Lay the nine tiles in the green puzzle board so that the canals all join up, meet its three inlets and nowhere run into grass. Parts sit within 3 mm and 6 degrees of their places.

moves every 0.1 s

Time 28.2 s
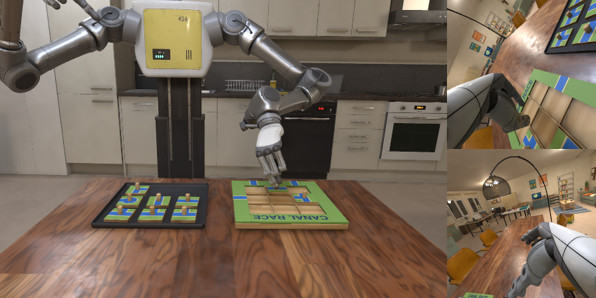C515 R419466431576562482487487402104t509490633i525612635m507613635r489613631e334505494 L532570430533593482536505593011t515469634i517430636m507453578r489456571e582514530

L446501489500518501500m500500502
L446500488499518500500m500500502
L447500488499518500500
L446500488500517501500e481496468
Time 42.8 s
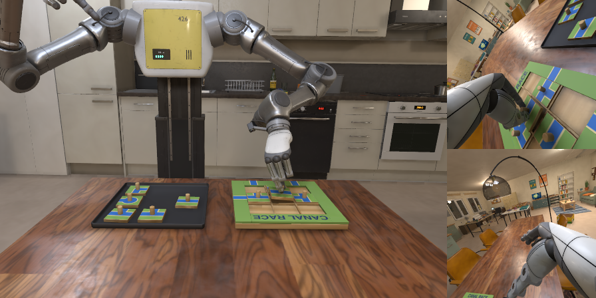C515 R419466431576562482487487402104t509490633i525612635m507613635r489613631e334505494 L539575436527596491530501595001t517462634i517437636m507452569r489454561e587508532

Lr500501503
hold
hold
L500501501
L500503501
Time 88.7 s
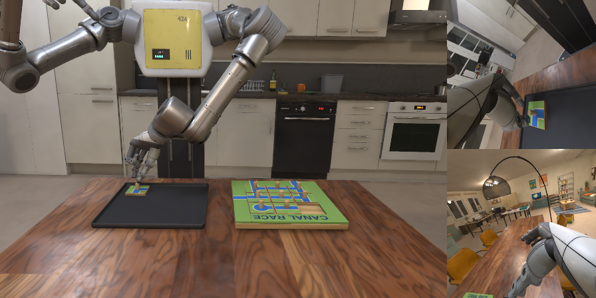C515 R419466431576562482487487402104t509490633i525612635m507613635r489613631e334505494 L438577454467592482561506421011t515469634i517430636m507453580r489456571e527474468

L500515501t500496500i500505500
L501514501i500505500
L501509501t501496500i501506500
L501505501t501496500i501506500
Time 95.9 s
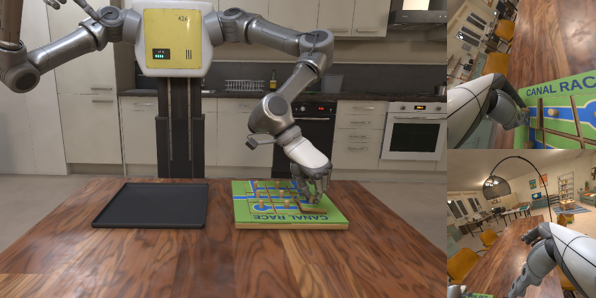C515 R419466431576562482487487402104t509490633i525612635m507613635r489613631e334505494 L556575419526593526440495580001t516463634i517440636m507451568r489453560e572485494

L499502501499501499500t499490497
L499504501499501499500t499490497
L500504501t499490497
L500504500t499490497
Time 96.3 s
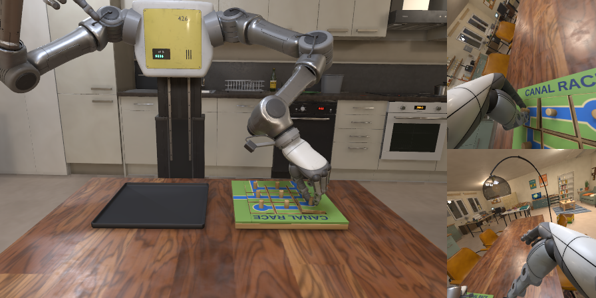C515 R419466431576562482487487402104t509490633i525612635m507613635r489613631e334505494 L555576419527593524440496580001t516463634i517440636m507451568r489453560e571486494

L502502498t499490497
L502502498499500499500t499490497
L501503500498500498500t499490497
L499504502496500496500t500494498i501505498
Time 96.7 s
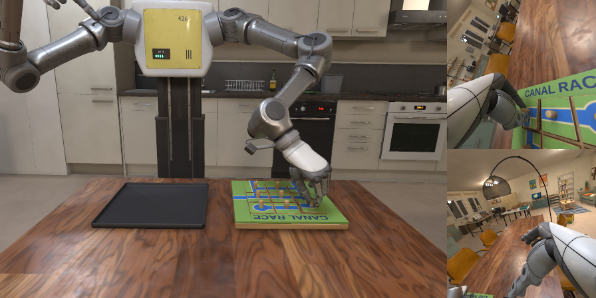C515 R419466431576562482487487402104t509490633i525612635m507613635r489613631e334505494 L556577419529593523440499580002t516463634i517440635m507451567r489453560e571487494

L497505503494500494500t500499500i500499500
L497505503494500494500t500500499
L498503503t500500499i500499500
Lt500500499i500499500
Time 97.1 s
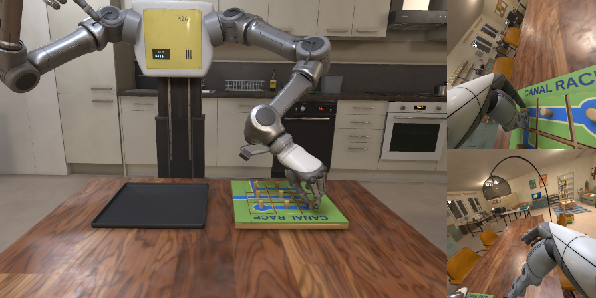C515 R419466431576562482487487402104t509490633i525612635m507613635r489613631e334505494 L555579419535592517441508580004t516465633i517438636m507451567r489453560e570490494

Lt500501500i500498500
Lt499503501i499496500
L500494502t499504501i499496500
L499483504i499494500m500501505r500502505e506486499
L497470509t499503500m500501504r500501506e512478502
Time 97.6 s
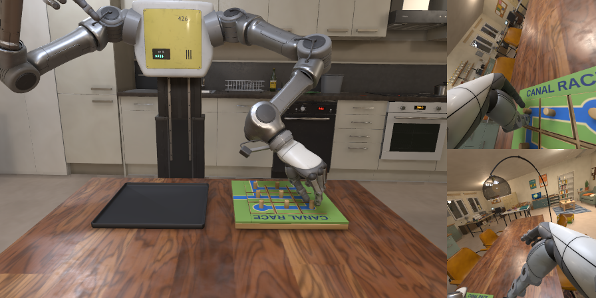C515 R419466431576562482487487402104t509490633i525612635m507613635r489613631e334505494 L555575420535592517441508580010t515468634i517434636m507452568r489454561e571488494

L494460519t499505500i499493500m500501508r500501506e517473506
L492454527t499508500i500492500m500500505r500501505e520472510
L490453531t498510500i500490500m500500505r500502505e519472511
L490456532t498511500i500489500e516473510
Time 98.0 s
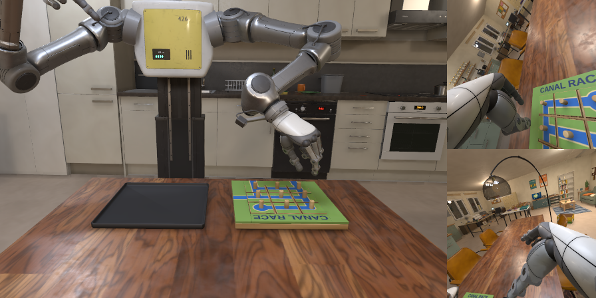C515 R419466431576562482487487402104t509490633i525612635m507613635r489613631e334505494 L552557429535592516441508580021t514476634i516424636m507452576r489456569e579477498

L490461532t498512500i500489500m500500502e513476509
L491473531t499510500i500490500m500500503e510483508
L491486527t499506500
L493495521t500502500
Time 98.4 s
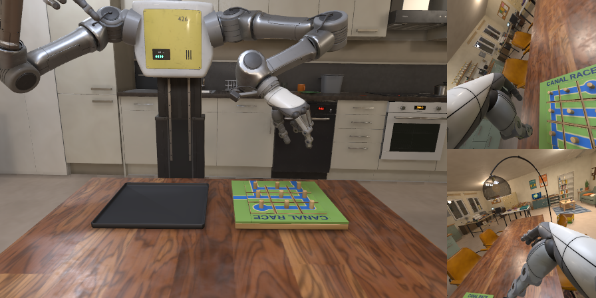C515 R419466431576562482487487402104t509490633i525612635m507613635r489613631e334505494 L548545441535592516441508580040t512488634i516411636m507453579r489457571e584470503

L495499514
L498500508
L499501504
hold
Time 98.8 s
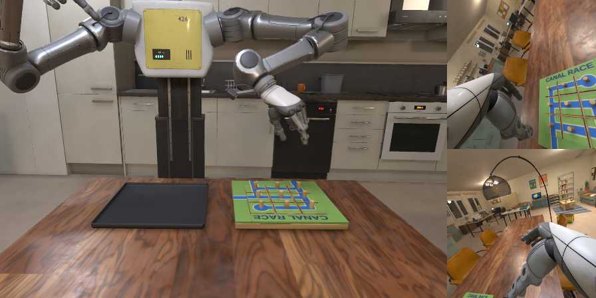C515 R419466431576562482487487402104t509490633i525612635m507613635r489613631e334505494 L547544445535592517441508580041t512488634i516411636m507453580r489457571e585470503

hold
hold
hold
hold
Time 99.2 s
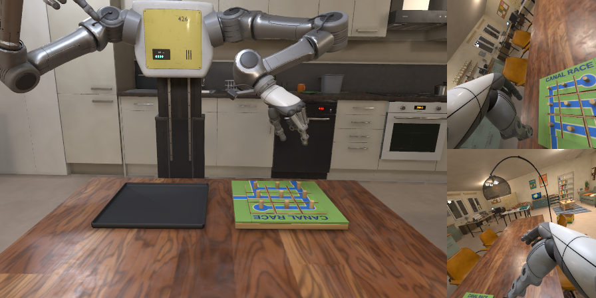C515 R419466431576562482487487402104t509490633i525612635m507613635r489613631e334505494 L547545445535592517441508580041t512488634i516411636m507453580r489457571e585470503

hold
hold
hold
hold
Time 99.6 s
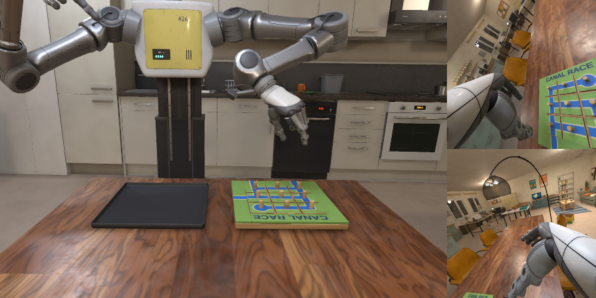C515 R419466431576562482487487402104t509490633i525612635m507613635r489613631e334505494 L547545445535592517441508580041t512488634i516411636m507453580r489457571e585470503

done
